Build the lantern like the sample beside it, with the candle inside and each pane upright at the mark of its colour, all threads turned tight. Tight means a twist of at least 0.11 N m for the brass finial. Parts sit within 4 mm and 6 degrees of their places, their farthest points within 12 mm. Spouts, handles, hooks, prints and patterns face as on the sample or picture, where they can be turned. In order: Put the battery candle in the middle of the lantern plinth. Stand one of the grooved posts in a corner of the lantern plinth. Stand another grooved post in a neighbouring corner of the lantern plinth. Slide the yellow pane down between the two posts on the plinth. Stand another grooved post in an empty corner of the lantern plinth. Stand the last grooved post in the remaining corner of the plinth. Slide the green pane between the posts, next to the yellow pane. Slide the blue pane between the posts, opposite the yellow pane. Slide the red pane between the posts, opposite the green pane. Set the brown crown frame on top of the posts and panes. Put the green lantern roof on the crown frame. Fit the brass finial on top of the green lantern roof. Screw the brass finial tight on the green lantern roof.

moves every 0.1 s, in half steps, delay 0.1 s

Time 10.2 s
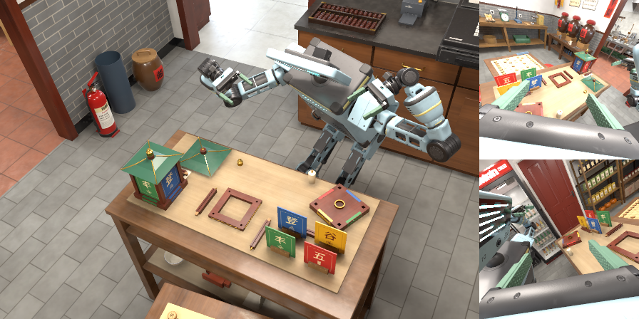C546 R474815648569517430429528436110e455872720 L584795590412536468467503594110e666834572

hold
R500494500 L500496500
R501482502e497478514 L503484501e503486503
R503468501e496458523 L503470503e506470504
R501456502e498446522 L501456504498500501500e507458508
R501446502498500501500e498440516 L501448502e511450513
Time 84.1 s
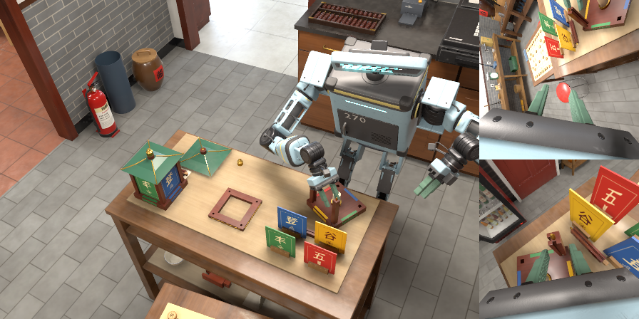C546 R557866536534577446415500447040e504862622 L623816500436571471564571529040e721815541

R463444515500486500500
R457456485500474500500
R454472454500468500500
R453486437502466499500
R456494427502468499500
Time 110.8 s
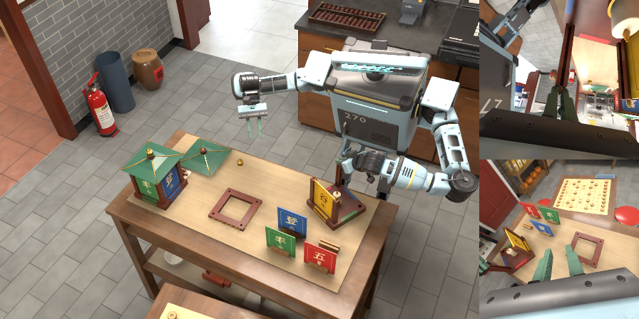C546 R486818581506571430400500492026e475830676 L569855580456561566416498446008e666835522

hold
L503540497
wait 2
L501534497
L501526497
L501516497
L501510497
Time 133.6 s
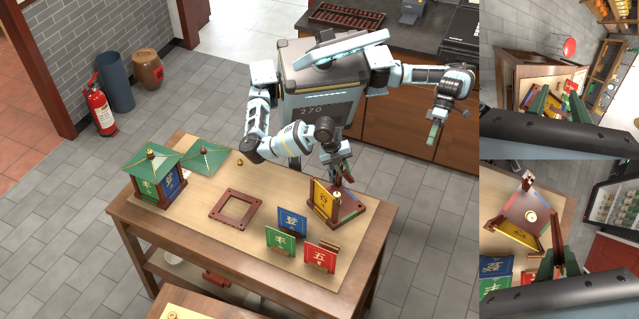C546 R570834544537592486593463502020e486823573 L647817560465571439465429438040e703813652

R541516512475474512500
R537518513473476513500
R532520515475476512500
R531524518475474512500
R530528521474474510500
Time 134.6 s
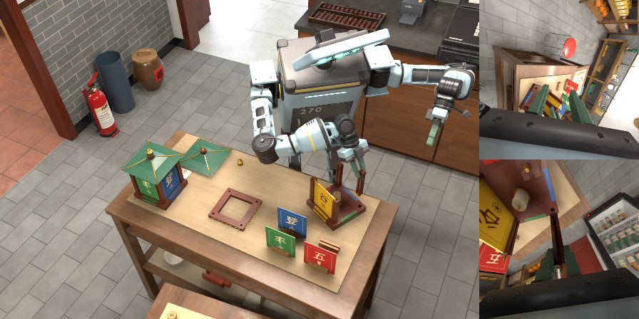C546 R587851554529586457584498554020e497823572 L647817560465571439465429438040e703813652

R501526504e500520504
R500510500500500500500
hold
hold
hold
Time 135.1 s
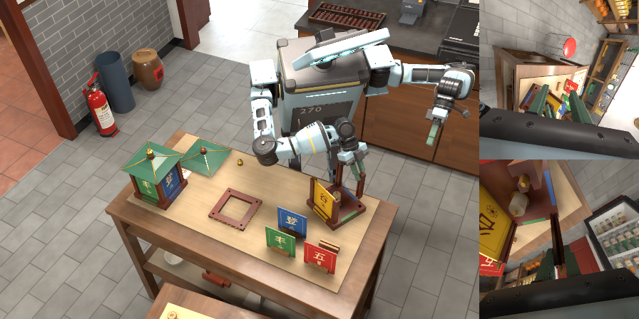C546 R587855555529585456583500555020e497827573 L647817560465571439465429438040e703813652

hold
R503514486501502502500
R506528472503504501500
R508532476
R504526488500502500500
R500516496
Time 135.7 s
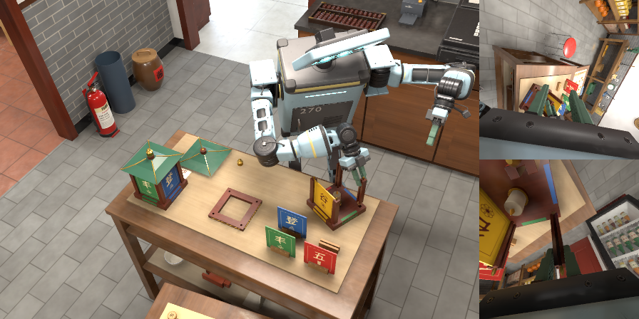C546 R588860551528586457584499554020e498828573 L647817560465571439465429438040e703813652

hold
hold
hold
R499510503
R499518503503500501500
R500526500
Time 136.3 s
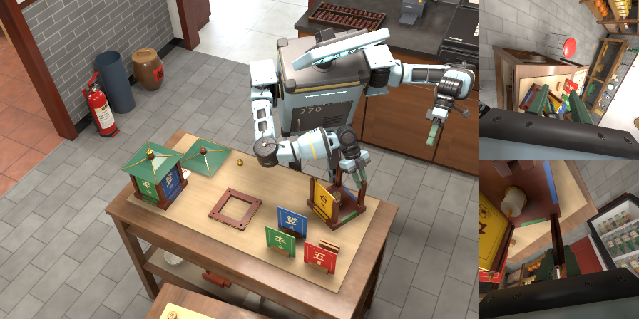C546 R589862550528585456585500553020e497829573 L647817560465571439465429438040e703813652

R500528500
R500530500
R498532501
R498526501
R500524500
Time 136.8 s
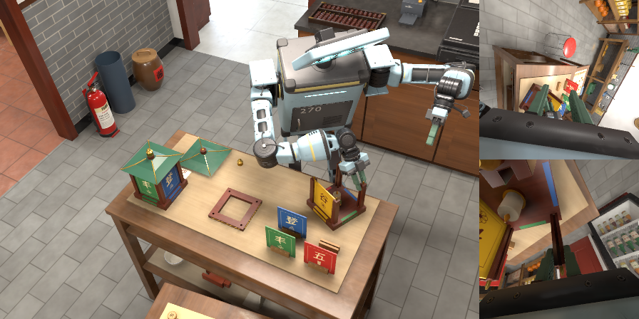C546 R589865550529585455585500553020e497831574 L647817560465571439465429438040e703813652

R500516500505500502500
R500506500
hold
R500504500
hold
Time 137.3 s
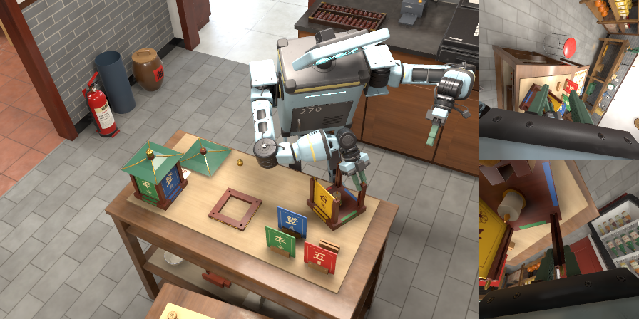C546 R589865550528585456585500553020e497831573 L647817560465571439465429438040e703813652

hold
R500500500500500500500
hold
hold
hold
R500500500500500500521
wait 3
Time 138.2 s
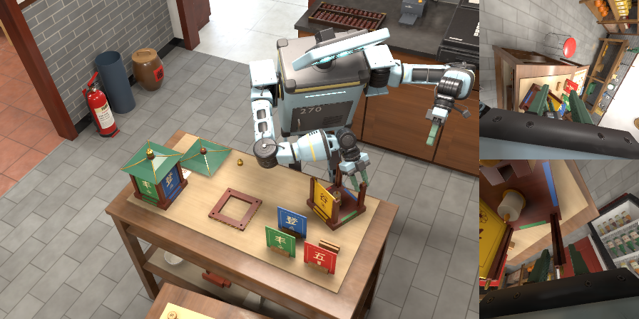C546 R589865550528585456584500554041e497831573 L647817560465571439465429438040e703813652

hold
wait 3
R492482512503500501500
R483462522
R474442527504504499500
R468434528507510495500
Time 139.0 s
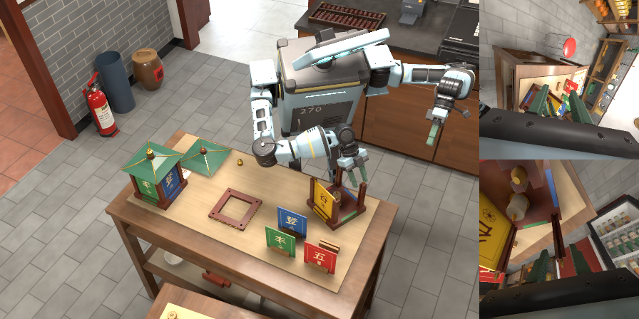C546 R586860553528586457585499553041e496829573 L647817560465571439465429438040e703813652

R463446515512520491500
R459468499516528487500
R460484490518532484500
R462490485518532484500
R461492483516532485500
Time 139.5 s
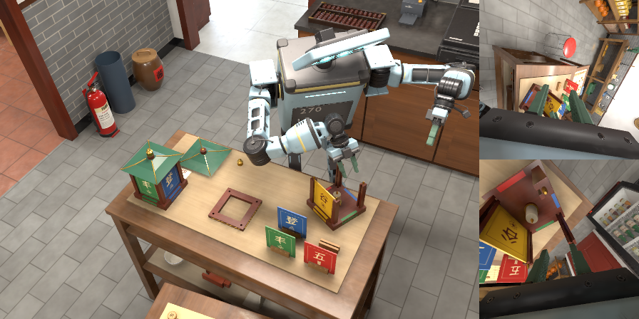C546 R576849555529588461593484532041e489826573 L647817560465571439465429438040e703813652

R461492483516532485500
R461494483518532484500e469520508
R460496481518532484500
R457496478518530484500
R454496477518530484500
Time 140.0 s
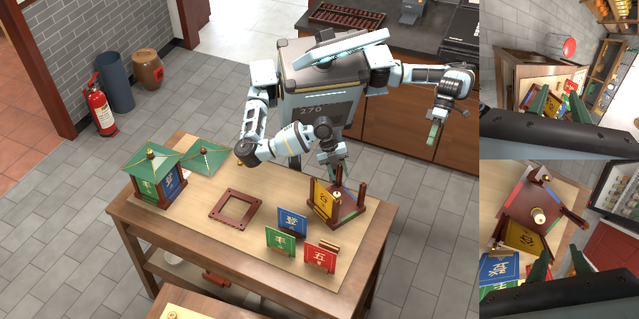C546 R565847550531589467595467499041e480830575 L647817560465571439465429438040e703813652

R454496477516532485500
R452498476516532485500
R451498474518532484500
R448500473518532484500
R448500471518532484500
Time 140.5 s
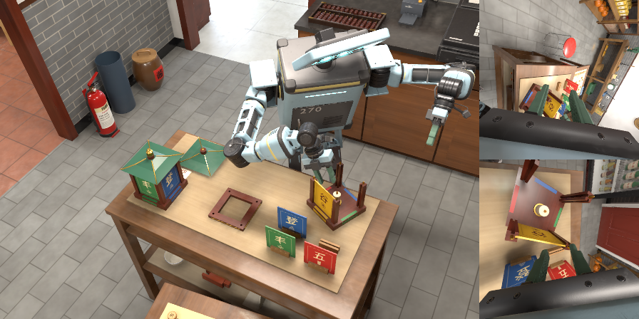C546 R552846544535589471584457466041e469833578 L647817560465571439465429438040e703813652

R448500471516532485500
R448500471516532485500
R448502471518530484500
R447502469518530484500
R445504470516532485500
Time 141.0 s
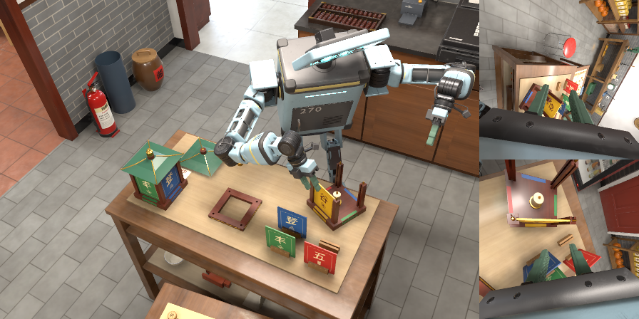C546 R538847536540588475563454437041e459835583 L647817560465571439465429438040e703813652

R448504471516532485500
R450506470518530484500
R449506469518532484500
R450506472516532485500
R452506472516532485500
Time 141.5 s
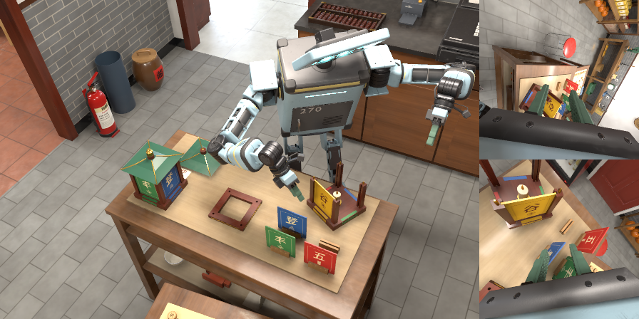C546 R523848528545586476534459416041e451837588 L647817560465571439465429438040e703813652

R455508473518530484500
R455508473518530484500
R457508472516532485500
R459510473516532485500
R463512476516532485500
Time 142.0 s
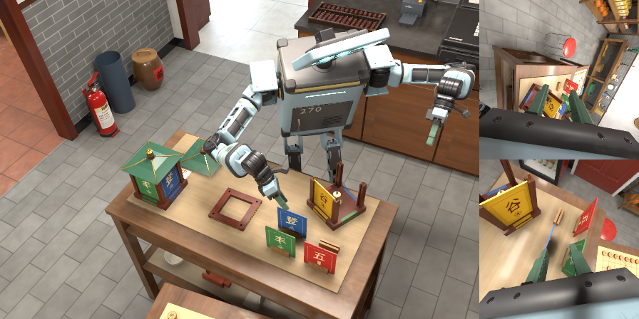C546 R511850521550583475502470405041e447838592 L647817560465571439465429438040e703813652

R464510475516532485500
R467512476518532484500e498512505
R467516476518532484500
R469518476516530485500
R471518475516530485500
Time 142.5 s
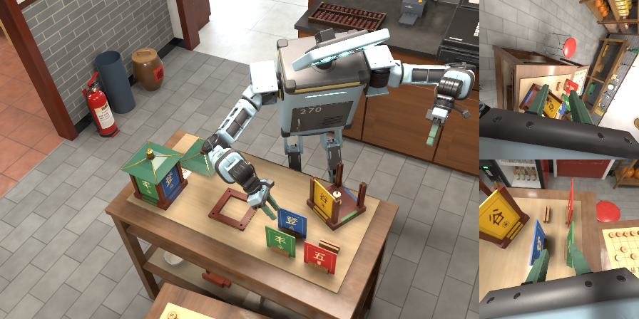C546 R502854514554580472470488405041e445841594 L647817560465571439465429438040e703813652

R477526475516528487500
R491530478512522491500
R502528482506514493500
R505518490
hold
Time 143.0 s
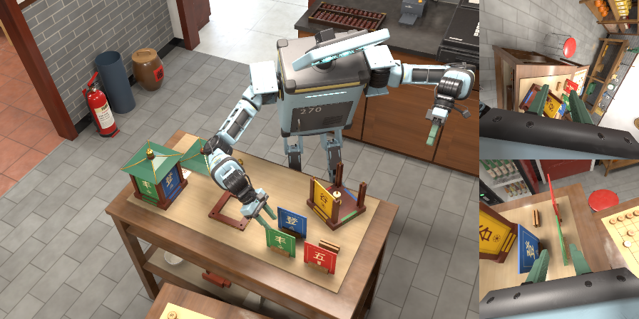C546 R498860509556577470451501413041e446843595 L647817560465571439465429438040e703813652

R500500500
hold
hold
R513516490500502500485
R527532481497502499500
R534542478
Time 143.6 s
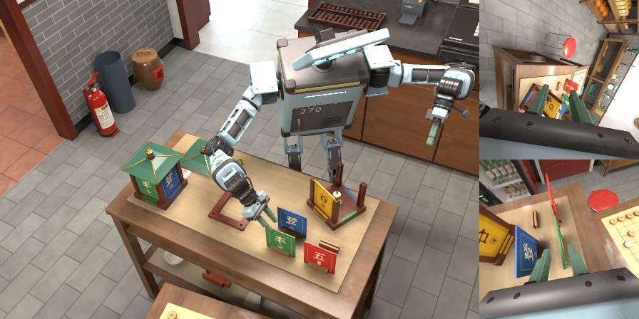C546 R500863507556577469451501413027e447844594 L647817560465571439465429438040e703813652

R532538479
R526532483
R517524489
R510514494
R504504499
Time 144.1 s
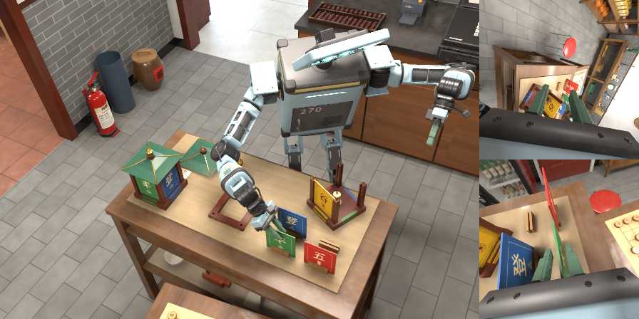C546 R507872503556577469451500413026e453848591 L647817560465571439465429438040e703813652

hold
hold
hold
R500500500500500500475
hold
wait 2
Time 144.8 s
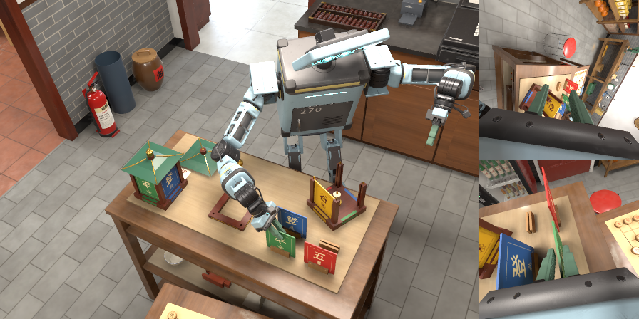C546 R507872503556577468450500413009e454848591 L647817560465571439465429438040e703813652

hold
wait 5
R500490500
R498472501
R498456501
R500446500
